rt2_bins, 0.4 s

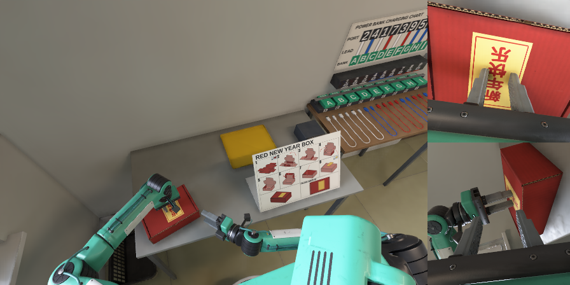R 457 133 937, 77 62 -16, -17 -4 -98, 50. L 572 272 888, 1 0 -100, -22 98 0, 30. Base. Camera 89 167 1872, 61 -15 -78, -31 -95 -5

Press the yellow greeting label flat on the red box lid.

0 129 127 127 128 128 128 140 125 127 140 128 128 128 185 128 128 128
